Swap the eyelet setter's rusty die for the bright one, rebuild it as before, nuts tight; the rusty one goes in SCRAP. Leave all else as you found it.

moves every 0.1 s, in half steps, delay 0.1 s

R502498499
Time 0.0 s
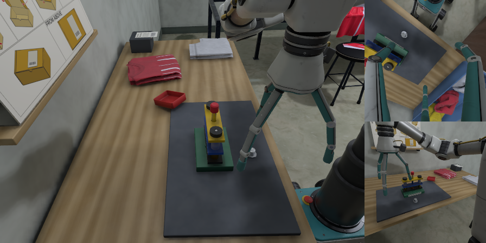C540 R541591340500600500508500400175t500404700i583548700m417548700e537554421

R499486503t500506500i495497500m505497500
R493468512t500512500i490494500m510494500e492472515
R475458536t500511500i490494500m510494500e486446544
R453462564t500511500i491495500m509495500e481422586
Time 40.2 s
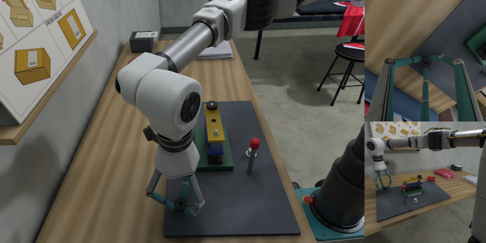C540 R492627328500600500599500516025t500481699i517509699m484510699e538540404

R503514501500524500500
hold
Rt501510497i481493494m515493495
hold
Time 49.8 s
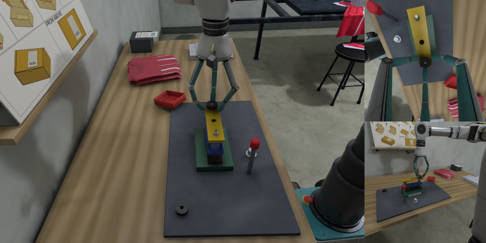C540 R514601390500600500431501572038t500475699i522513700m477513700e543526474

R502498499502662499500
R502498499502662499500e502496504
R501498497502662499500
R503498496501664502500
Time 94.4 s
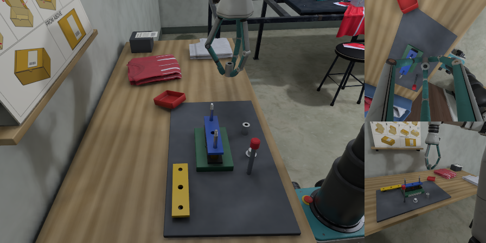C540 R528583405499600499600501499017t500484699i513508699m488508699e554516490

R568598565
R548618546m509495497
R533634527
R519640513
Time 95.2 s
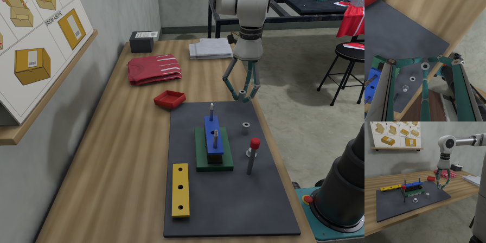C540 R542618419500600500600500499017t500484699i513508699m488507699e564532503

R502550499
R502526499
hold
hold
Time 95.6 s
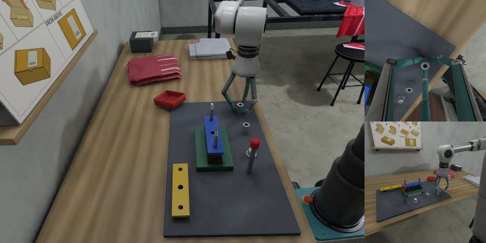C540 R542629419500600500600500499017t500484699i513507699m488507699e564536502

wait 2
R501498497t500503499i495498498m505498498
R501500497t500501500i500500501m500500501
Rt500499500i501500500m499500500
R504494498
R504474498t500499500i500500499m500500499
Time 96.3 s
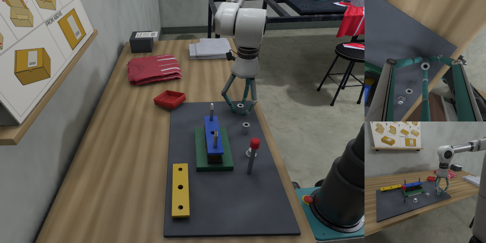C540 R542630419500600500600500499019t500484699i514508699m487508699e564536502

R501446497t500498500i501501500m499501500
R498412492t500492500i507504500m493504500
R496386486t500487500i512507500m488507500e501452502
R487372473t500484500i515509500m485509500
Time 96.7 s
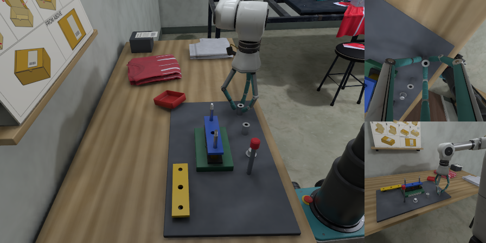C540 R542623419500600500600500499026t500480699i517509699m484509699e564534503

R477370456t500484500i514509500m485509500
R463384431
R451404410
R441434393i502501501
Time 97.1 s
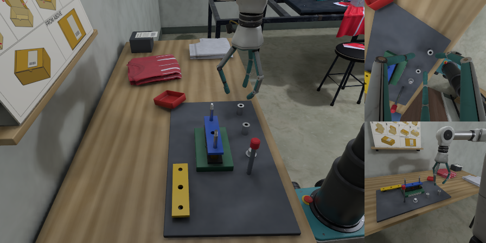C540 R538604413500600499600500499067t500460699i534520699m466520699e560526499

R435460382e424476390
R430480376
R429490374
R435496382
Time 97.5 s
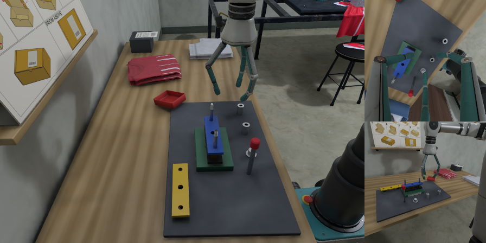C540 R528595396500600500600500499070t500459699i536521700m465521699e547521482

R444498396
R461504428
R478508457
R491508480
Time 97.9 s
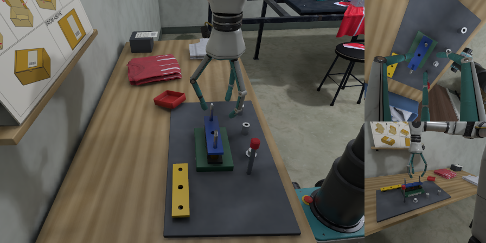C540 R518595379501600500600499499070t500459699i536521700m465521699e539521465

hold
hold
hold
hold
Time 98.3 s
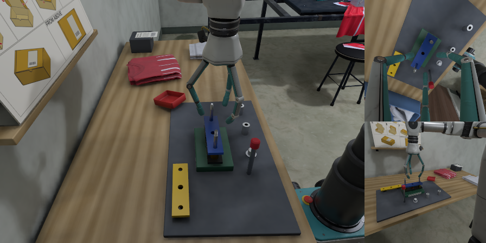C540 R517597376500600500600500499070t500459699i536521700m465521699e538522462

R503520501
R503544501
R503576501
R502592499
R503588496
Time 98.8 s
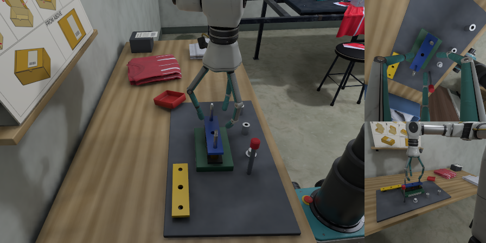C540 R517602377500600500600500499070t500459699i536521700m465521699e538525463

R503570496
R504542498
R502520499
hold
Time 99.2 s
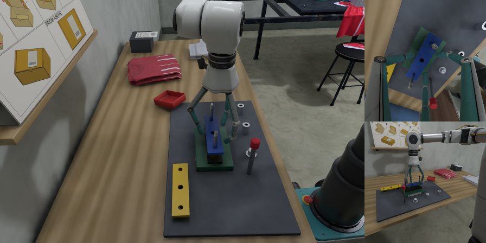C540 R517615376500600500600500499070t500459699i536521700m465521699e538531462

Rt500502501i497498500m502499501
Rt500508501i493495500m507496501
Rt500512500i489494500m510494500
Rt500503499i496498499m503498499
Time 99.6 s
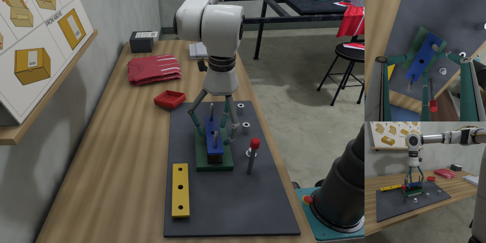C540 R517616377500600500600500499063t500462700i533519700m467519700e538531462

Rt500505498i494497498m506497498
Rt500509498i491494497m510494497
Rm509494498
Rt500512498i492494498m507494499
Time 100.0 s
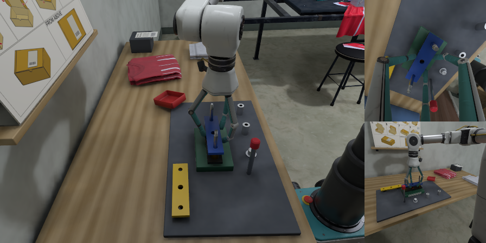C540 R517616377500600500600500499048t500466699i524515698m476515698e538531462

Rt500513498i494493499m504494499
Rt500512498i496493499m504493499
Ri497493499m503493499
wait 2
R504492498i498492499m503492499
R501486497
R501466497e501478502
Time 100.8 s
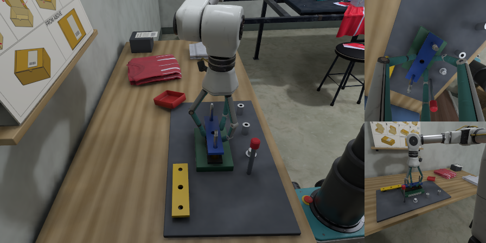C540 R517616377500600500600500499044t500466699i521514698m478515698e538531462

R501444497m502492499
R502414499
R502388499
R502370499i499491499m501491499
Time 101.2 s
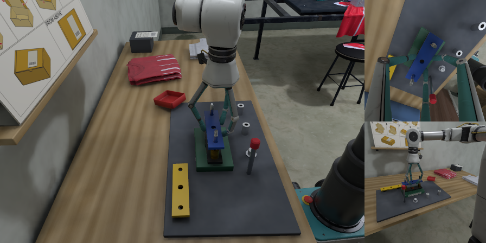C540 R517609376500600500600500499044t500466699i522514698m478514699e538527462

R505366502
R528390527
R555424556
R581460581
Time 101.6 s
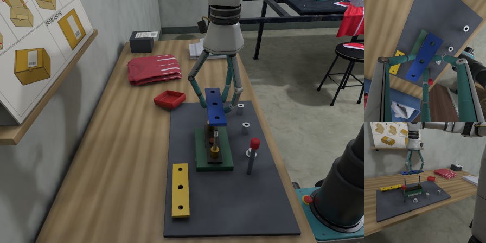C540 R518588379500600500600500499045t500466699i522514699m478514699e541517467

R592484596
R595502599
R595516597e562512608
R586542588e561520595
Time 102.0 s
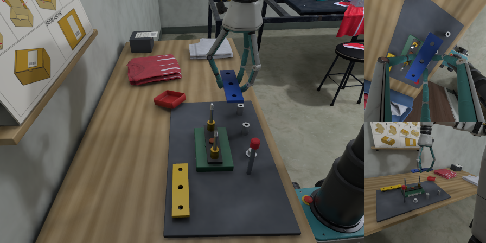C540 R530585392499600499600501499045t500466699i522514699m478514699e546517479

R575570575
R553600552
R534620530
R518630514
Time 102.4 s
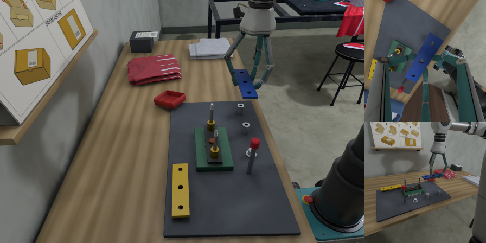C540 R543597405500600499600500499045t500466699i522514699m478514699e555523493

R508628503
R504610500e501550502
R504584498e501534502
R502554499e503522501
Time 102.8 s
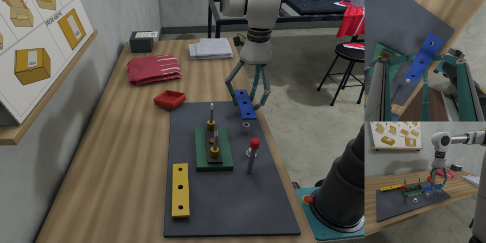C540 R544615406500600500600500499045t500466699i522514699m478514699e555531493

R504532498
R501514497
hold
hold
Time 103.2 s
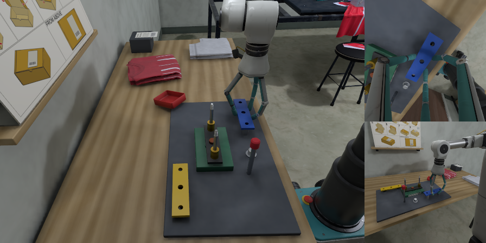C540 R544622407500600500600500499045t500466699i522514699m478514699e555534493

hold
R502500499t500506499i500496499m501496499
Rt500499500i500500501m500500501
Ri501500500m499500500
R502494499t500499500i502501500m498501500
R501476497t500499500i503501500m497501500
R499450494t500498500i503501500m497501500
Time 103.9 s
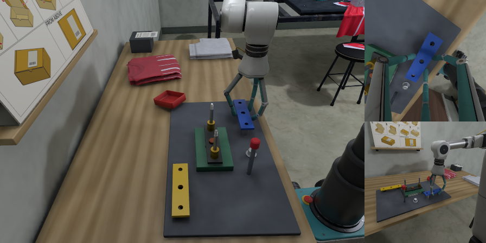C540 R544622407500600500600500499049t500463699i523515699m476515699e555534493

R495418485t500492500i511505500m489505500
R486394476t500503500i499498500m501498500
R474386455t500511500i497497500m503497500
R461392437t500512500i491494501m510494501e464446446
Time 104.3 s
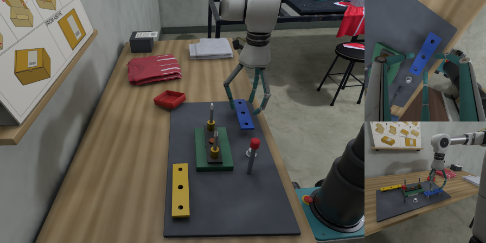C540 R543613405500600500600500499060t500459700i530518699m470518699e554530492

R446412415t500511500i497498501m504498501
R435434400t500505500i496498500m504498500
R427460388t500501499m503498499
R425478383t500504499i491495498m508495498
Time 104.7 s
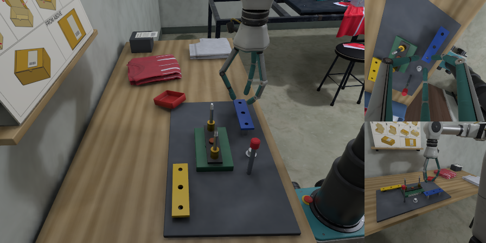C540 R536598394500600500600500499037t500475700i522513700m478513700e547522481

R424490381t500502500i499500500m500499500
R425496383t500503500i497498499m503498499
R432496393t500499501i504502501m496502501
R440498407
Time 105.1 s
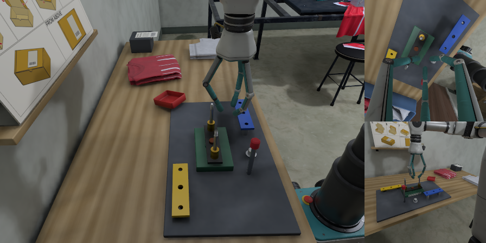C540 R523595375501600500600499499029t500477699i518510699m482510699e538521462

R460504435m497502501
R478508462
R492508484
R497504495
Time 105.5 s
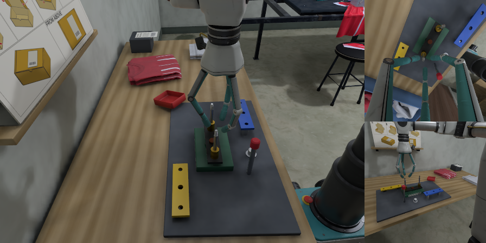C540 R515596363501600500600499499034t500477700i520512699m480511700e535522450

hold
hold
hold
R504516498
R503536496
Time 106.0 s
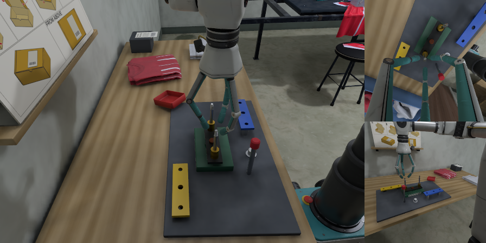C540 R514597363500600500600500499034t500477700i520512699m480511700e535522449

R503564496
R501582497
R504594498
R504592498e499544498
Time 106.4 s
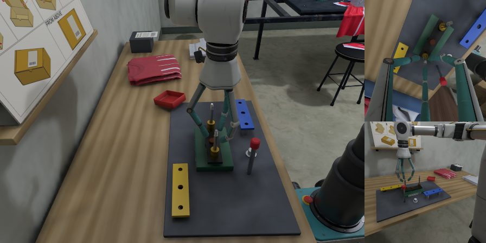C540 R514605363500600500600500499034t500477700i520512699m480511700e535526449

R504578498
R502558499t500504500i498499500m503499500
R502536499t500509500i493496500m508496500
R502518499t500506500i491495500m505497500
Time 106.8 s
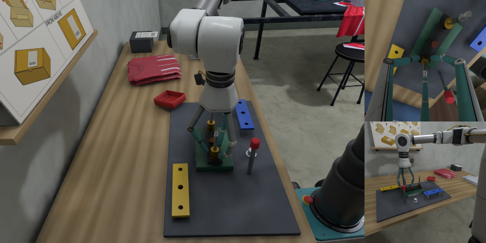C540 R514619363500600500600500499030t500479700i519511699m481511700e534533448

Rt500506500i496498500m505497500
R502502499t500502499m502499499
Rt500506498i494497498m507496498
Rt500506497i492496497m507496497
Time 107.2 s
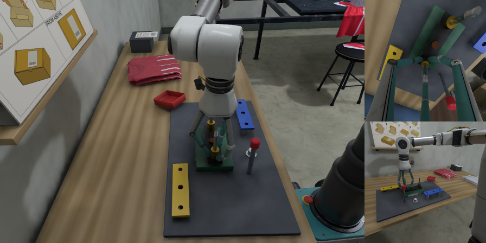C540 R514621363500600500600500499019t500484700i514508700m486508699e534534448

R504500498t500506498i493496497
Rm507496497
Rt500506499
Rm508496498
R504486498t500507498i493496498
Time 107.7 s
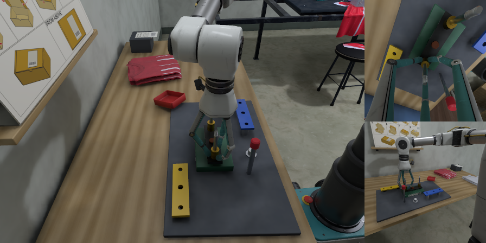C540 R514621363500600500600500499017t500485699i513507699m487508699e534534448

R502464499t500508497i492496497m508495497
R502432499i491496497m509494497
R504398498t500509498m510494497
R504374498t500508498i490495497
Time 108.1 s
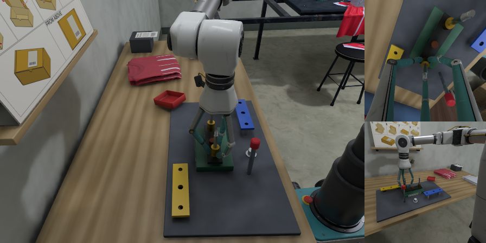C540 R514615363500600500600500499017t500485699i513507699m487508699e535530449

R503362496m510494496
R496360502
R485366505
R458394518
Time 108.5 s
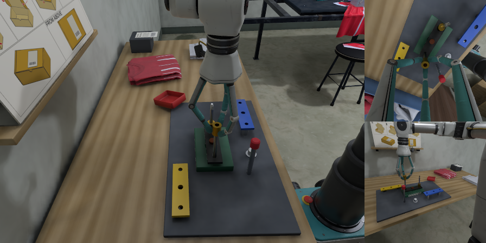C540 R514597363500600499600500499016t500486699i512507699m487508699e535522449

R425434533
R402484544
R392526549
R405566543
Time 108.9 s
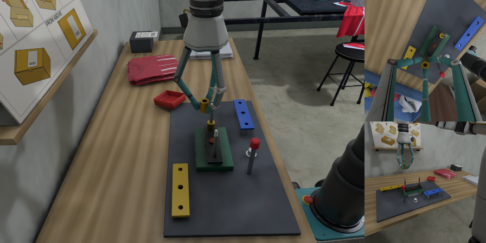C540 R505584367500600499600500499016t500486699i512507699m487508699e536517450

R429598532
R454622520
R475634512
R487638506e498564496
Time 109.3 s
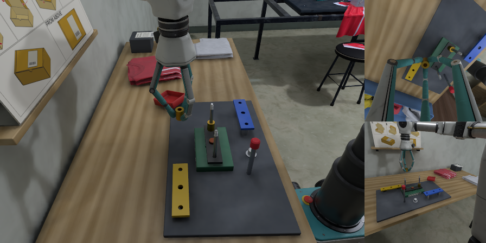C540 R491597373501600500600499499016t500486699i512507699m487508699e535524451

R496638502
R500624500
R504602498
R502572499
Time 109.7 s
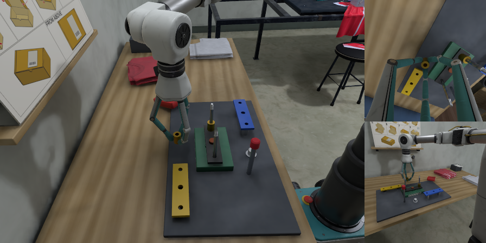C540 R489619374501600500600499499016t500486699i512507699m487508699e535534450

R504544498
R504524498i490496496m510492496
hold
hold
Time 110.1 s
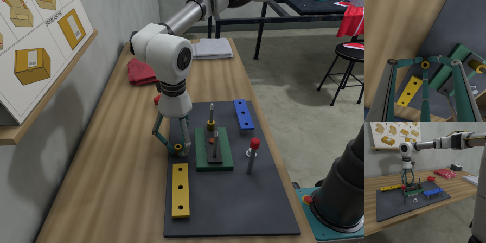C540 R489629374500600500600500499016t500486699i512507699m487508699e535539449

hold
R502500499t500506498i493497497m508495497
Rt500502499i498499499m503498499
Rt500499500i501500500m499500500
R502496499t500498500i501500500m499500500
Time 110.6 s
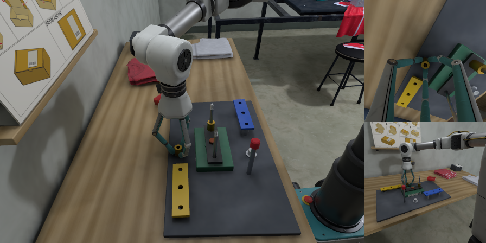C540 R489630374500600500600500499017t500485699i513508699m487508699e535539449

R502476499t500498500i501501500m498501500
R504452498t500498500i502501500m498501500
R504418498t500495500i505503500m496503500
R509394500t500497500i503502500m498501500
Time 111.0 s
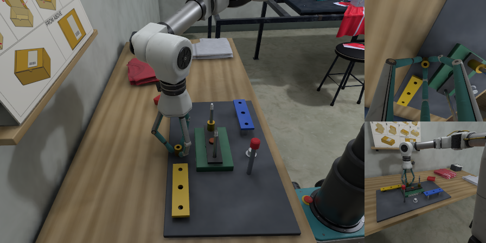C540 R489627374500600500600500499022t500483699i515509699m484509700e535538449

R516376506t500496500i504502500m497502500
R527370514t500497500
R543376526m498501500
R564394538
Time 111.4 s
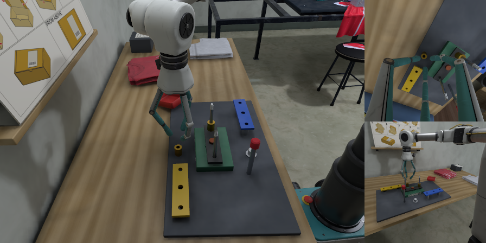C540 R491610375500600499600500499032t500477699i519511699m481511700e535529453

R585424553
R601456563
R601480563
R590492555
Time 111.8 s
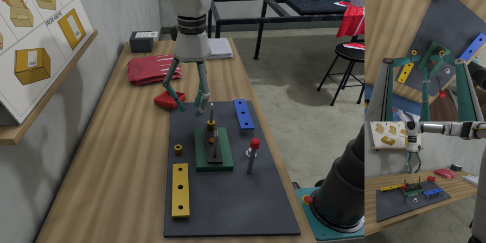C540 R504596384499600499600501499034t500476699i520511699m480511700e540522468

R564502536
R538508520
R517510508
R507506501
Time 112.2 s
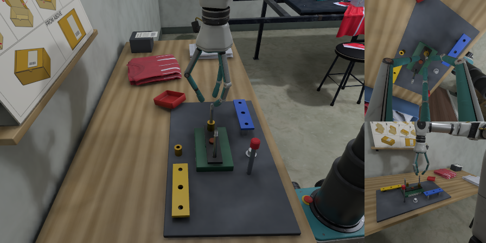C540 R514596390499600499600501499034t500476699i520511699m480511700e543523474

hold
hold
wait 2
R501514497e500500500
R501534497e499510498
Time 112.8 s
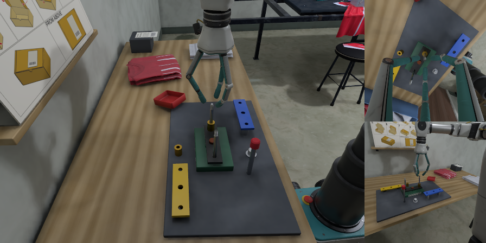C540 R515597390500600500600500499034t500476699i520511699m480511700e543523474

R498562496
R501582497
R501592497
R502592499
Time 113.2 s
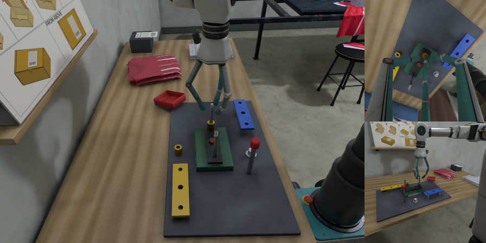C540 R514605390500600500600500499034t500476699i520511699m480511700e543526474

R502578499
R502558499t500502500i499499500m503499500
R502536499t500508500i494496500m508496500
Rt500501500i499500500m502499499
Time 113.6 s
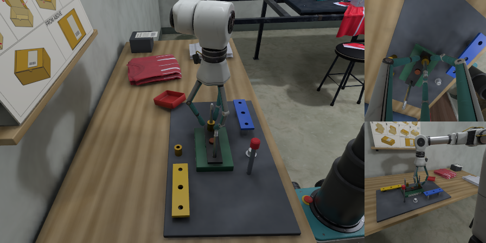C540 R514618390500600500600500499033t500477699i520511699m480511700e542532473

R504508498t500505499i493496499m507496498
Rt500502500i499500500m502499500
Rt500504501i497498501m502498501
Rt500499500i500500501m499500500
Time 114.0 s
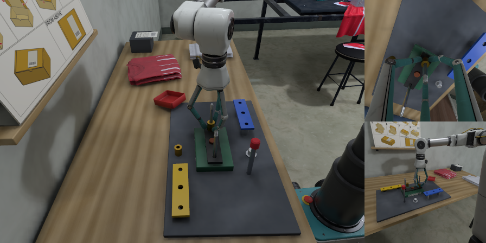C540 R514621390500600500600500499020t500483699i514508699m487508699e542534473

Rt500503498i494497498m505497498
Rt500504498i493496497m506497497
R501498497t500505499m507496498
Rt500505499i494496498
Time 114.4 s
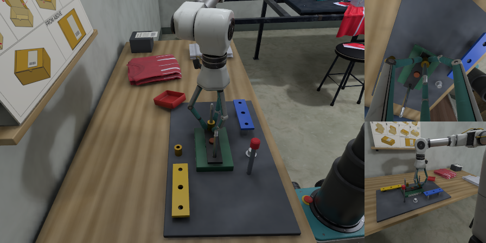C540 R514621390500600500600500499018t500484698i513508699m487507699e542534473

R501486497i493496498
R502464499
R502432499m507496498
R504402498
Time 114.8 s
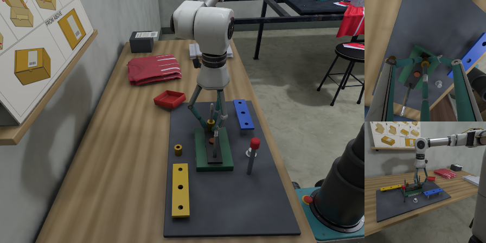C540 R514619390500600500600500499017t500484699i513508699m488507699e542533473

R504378498
R501364497t500506498i492495497m509496497e504434505
R494362501i491494496m510496496
R480366505
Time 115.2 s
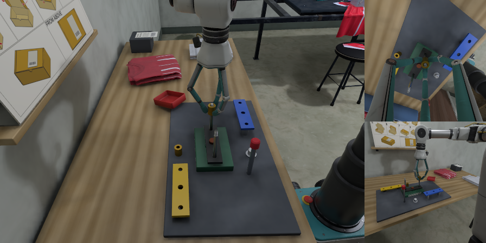C540 R514603390500600499600500499017t500484699i513508699m488507699e543526474

R454392515
R422430526m509496497
R399480534
R394530537
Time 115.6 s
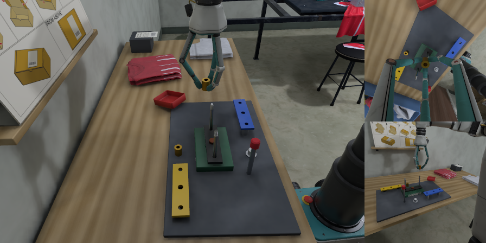C540 R508585392500600499600500499017t500485698i513507699m488507699e543517474

R409572532
R435604522
R458622513
R477632508
